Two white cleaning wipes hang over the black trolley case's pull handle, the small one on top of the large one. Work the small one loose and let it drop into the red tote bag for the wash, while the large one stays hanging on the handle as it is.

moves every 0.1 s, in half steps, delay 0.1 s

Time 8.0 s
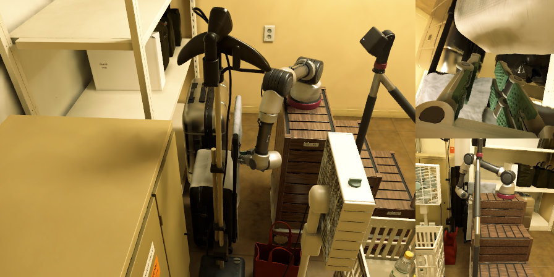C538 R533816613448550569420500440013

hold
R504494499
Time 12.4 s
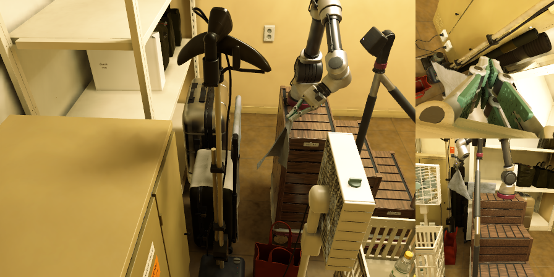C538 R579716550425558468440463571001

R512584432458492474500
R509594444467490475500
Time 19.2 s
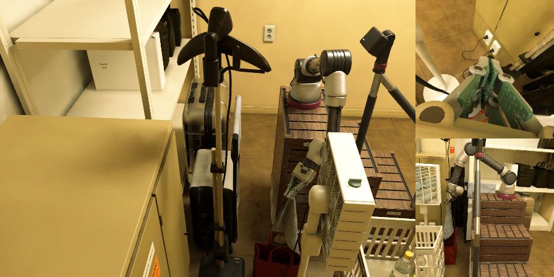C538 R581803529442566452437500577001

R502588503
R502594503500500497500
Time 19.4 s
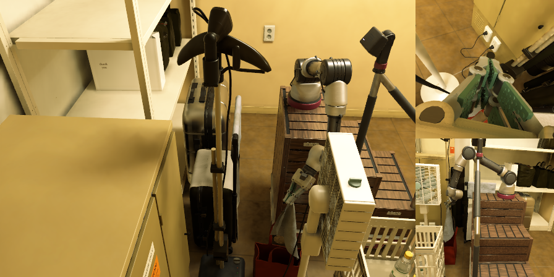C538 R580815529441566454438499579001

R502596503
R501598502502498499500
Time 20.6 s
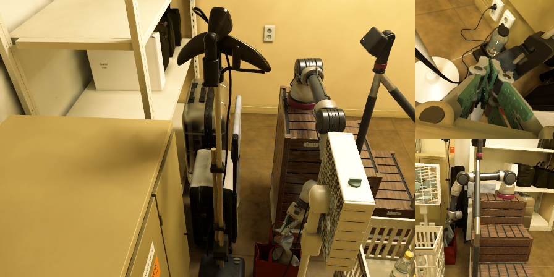C538 R581866529442568455437498578001

hold
hold
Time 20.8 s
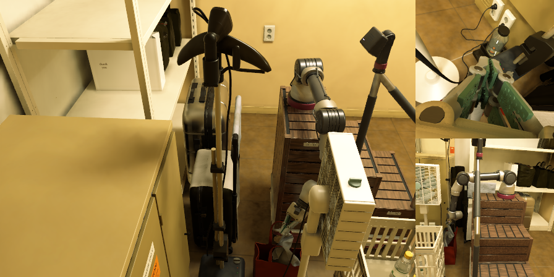C538 R581866529442568455437498577001

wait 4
R503496500500498500540
R503496500501498502540
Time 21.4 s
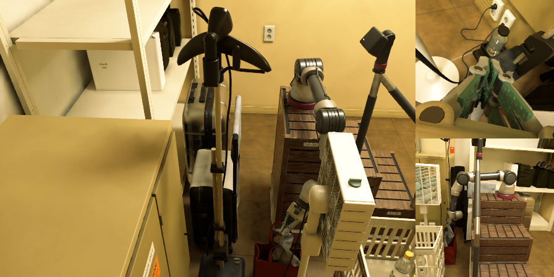C538 R581866529442568455437498577001

R500492500501498502540
R500486500500500500540
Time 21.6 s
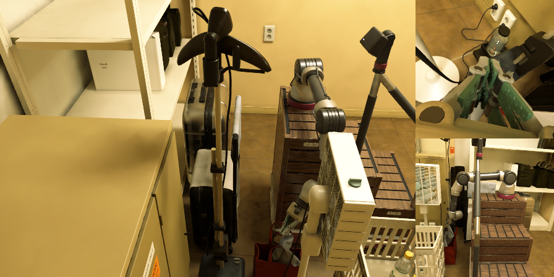C538 R581866529442568455436497577001

R501466502500500500540
R501442502500500500540
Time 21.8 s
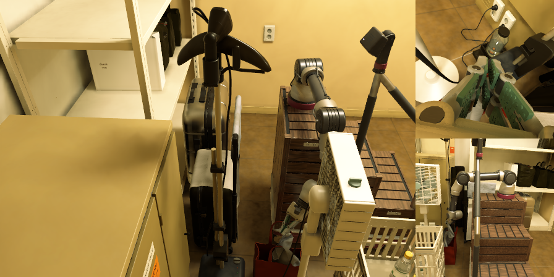C538 R581865529443568455436497577013

R502414499500500500540
R500396500500502500540
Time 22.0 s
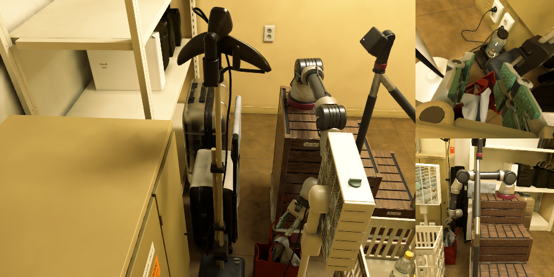C538 R581857530443568455436497577044

R500390500500502500540
R500396500497502500537
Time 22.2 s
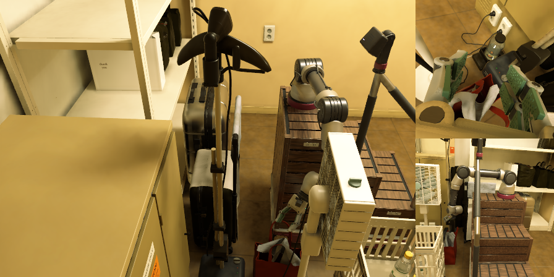C538 R581849529443568455436497577075

R500418500
R501442502
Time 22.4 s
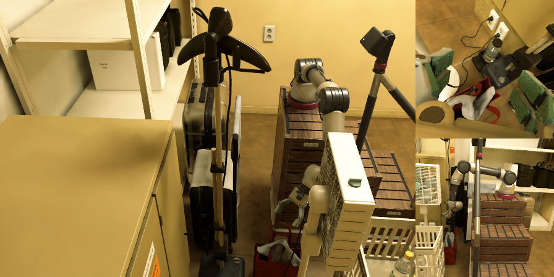C538 R581838529443568454436498577102

R501470502
hold
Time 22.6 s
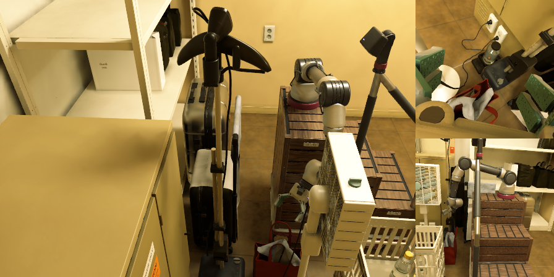C538 R581832530443568454436499577112

hold
hold
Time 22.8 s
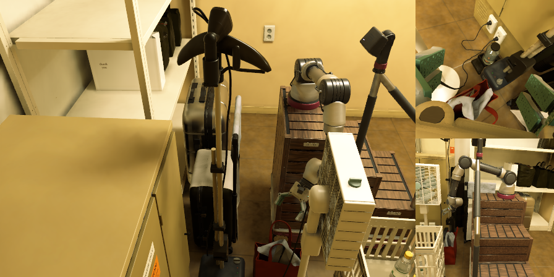C538 R581831530443568454436498577112

hold
hold
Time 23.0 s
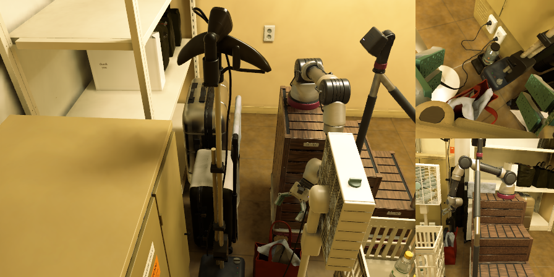C538 R581831529443568454437498577112

hold
hold
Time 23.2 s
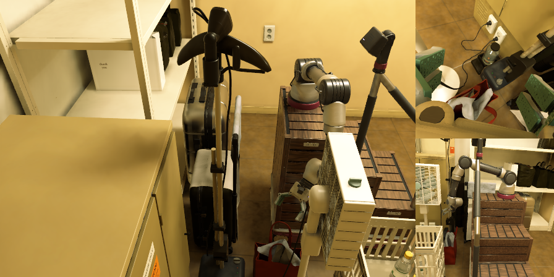C538 R581831530443568454437498577112

hold
hold
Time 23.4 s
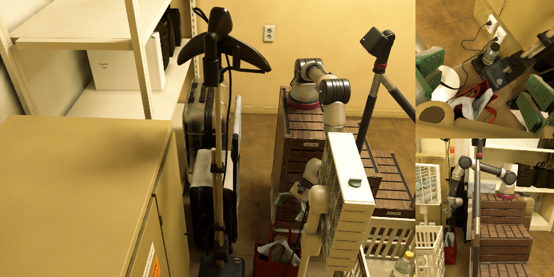C538 R581831529443568454437498577112

hold
hold
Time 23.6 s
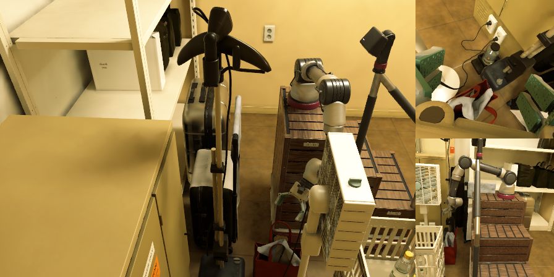C538 R581831529443568454437498577112

hold
R505516504506494498495
R508538507512488496488
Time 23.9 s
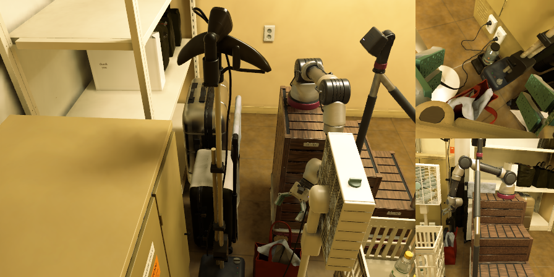C538 R581831529443568454436498577112

R508556511516484495500
R511564512520482493481
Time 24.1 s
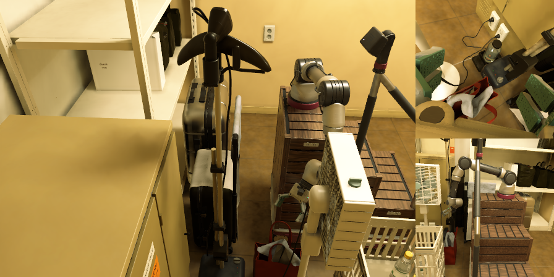C538 R581835530445571455433496575112

R512570513521480492500
R511570512520480490487
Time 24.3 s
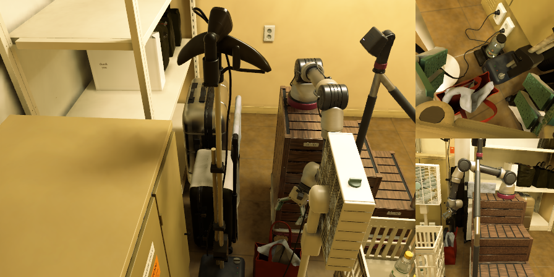C538 R583844531451576458428491568092

R512570513518480491500
R514568512518480491493
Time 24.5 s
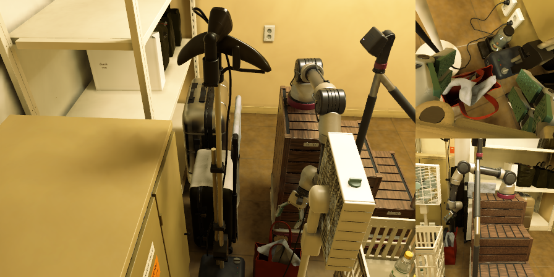C538 R583850532455580459424489564085

R514568512521478492500
R511568512521478492493
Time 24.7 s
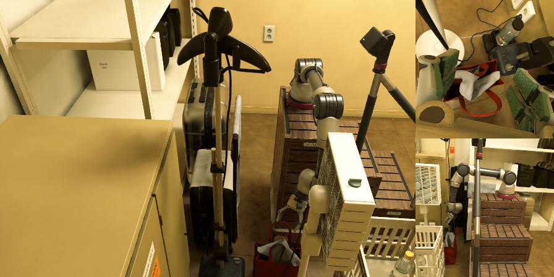C538 R585858533460583462419487557078

R511568512518480491500
R511564512518482491500
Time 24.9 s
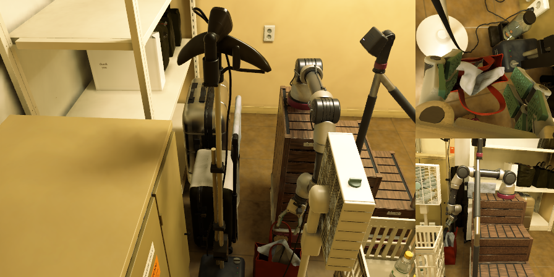C538 R586868535466588467413485548071

R510550510514486492497
R508534504511488495500
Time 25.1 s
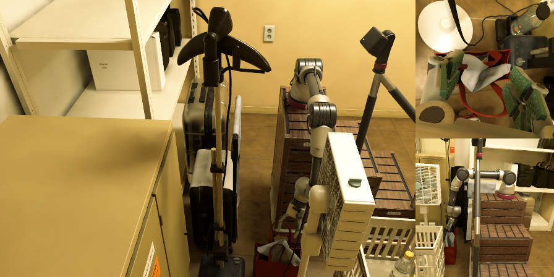C538 R587874536470591471410484541068

R504516502
hold
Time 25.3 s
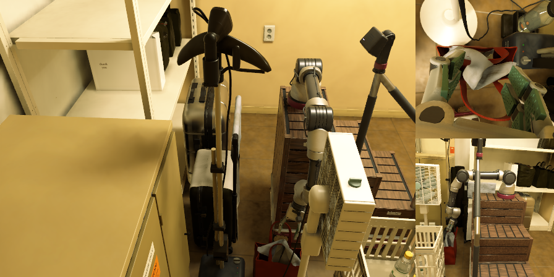C538 R588877537472592472409484538068

hold
hold
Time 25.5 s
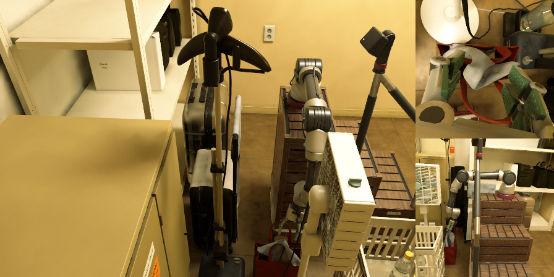C538 R588878536473592473408484537068

hold
hold
R504518505504500499505
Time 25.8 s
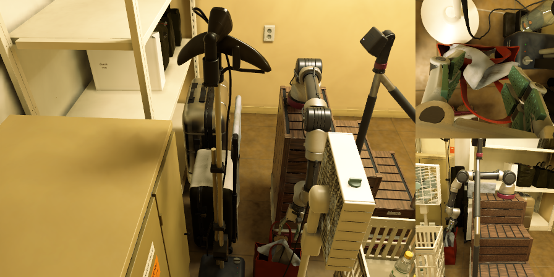C538 R588878536473592473408484537068

R506542508508500497500
R507556510508500497500
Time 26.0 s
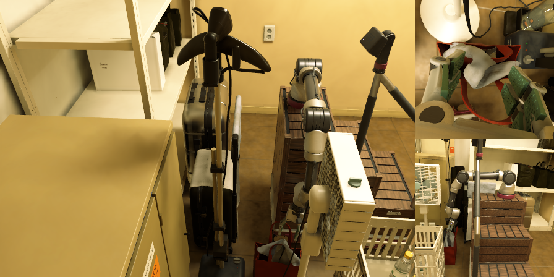C538 R588882537474593476408484537068

R507558510508500497500
R506554508
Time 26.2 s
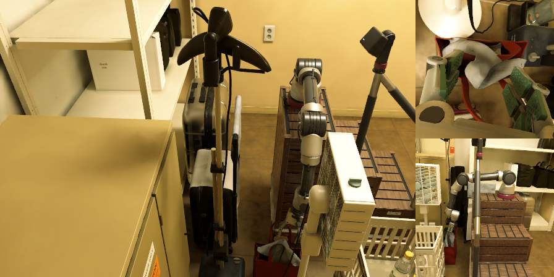C538 R589889538474594479408483536073

R502546503
R501540502
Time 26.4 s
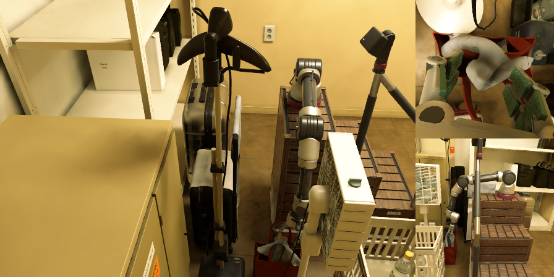C538 R589894539475595479408483536073

R498536501
R498532501
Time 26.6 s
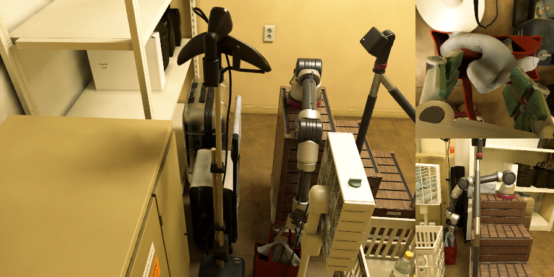C538 R589897539475595479408484536073

R498526501
R500514500
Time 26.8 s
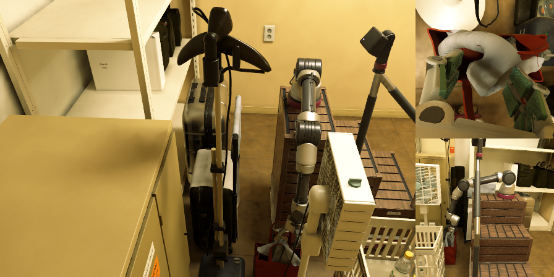C538 R589902539475595479408484536073

hold
hold
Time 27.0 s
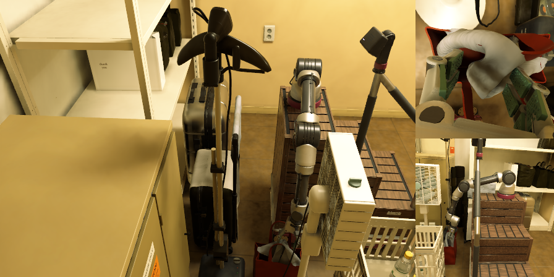C538 R589902539475595479408484536073

R500496500500500500460
R500496500500500500460
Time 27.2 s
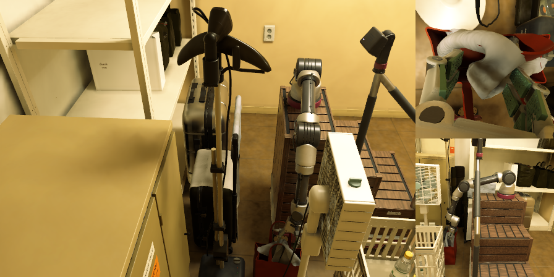C538 R589902539475595479408484536073

R500496500500500500460
R501498502500500500460
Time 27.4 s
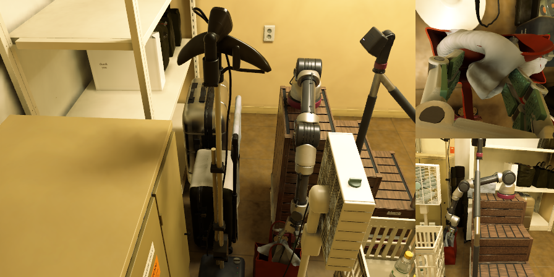C538 R589902539475595479408484536050

R501498502500500500460
R501498502500500500490
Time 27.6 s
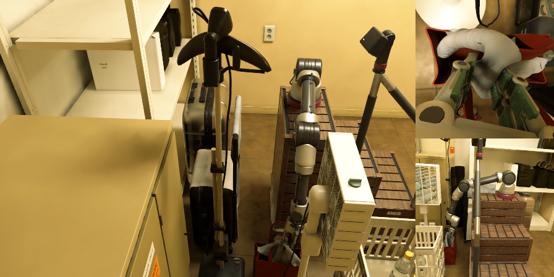C538 R589902539475595479408484536033

R500496500500500500490
R500496500500500500490
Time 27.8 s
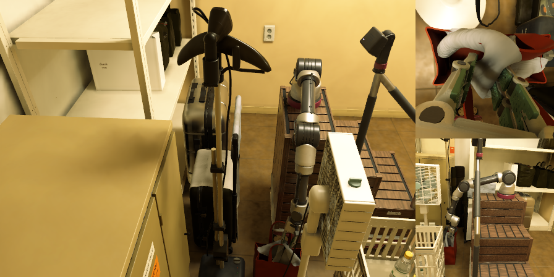C538 R589902539475595479408484536032

R500496500500500500490
R501496502500500500493
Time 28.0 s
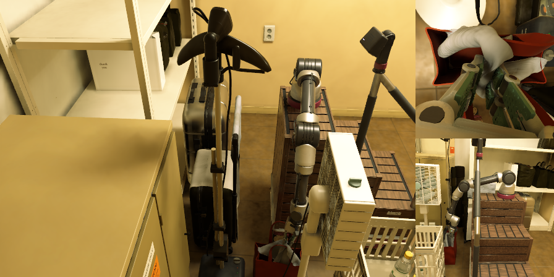C538 R589902539475595479408484536022

R501496502500500500477
hold
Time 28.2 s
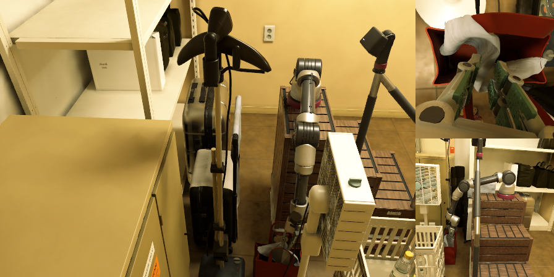C538 R589902539476595480408484536022

hold
hold
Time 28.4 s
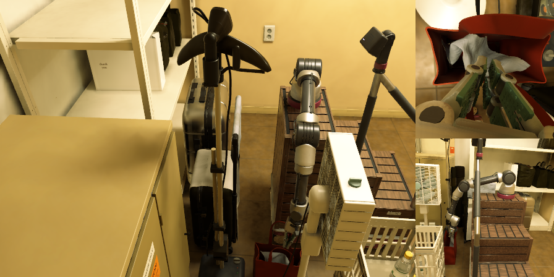C538 R589902539476595480408484536000

R501494502498500501500
R498476501497500502500
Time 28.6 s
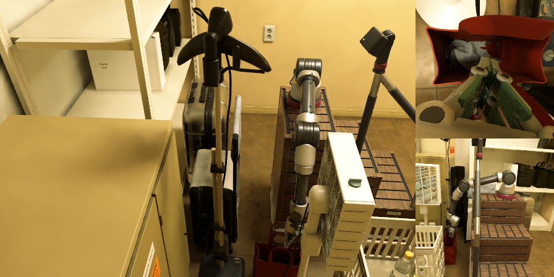C538 R589902539476595479408484536000

R498454501494500502500
R500440500492500503500
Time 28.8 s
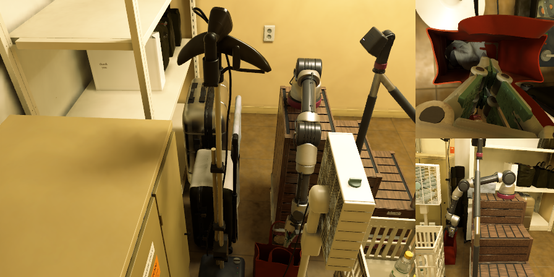C538 R588899539475594478408484536000

R500438503494500505500
R498438501494500505500
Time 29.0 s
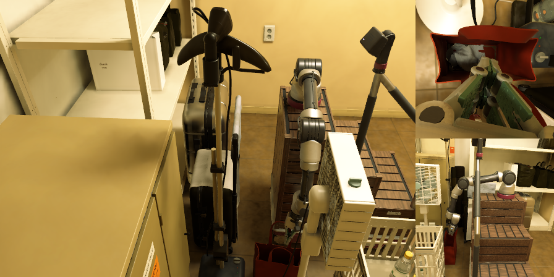C538 R588893539475593475408485537000

R497438502495500504500
R497436502495502504500
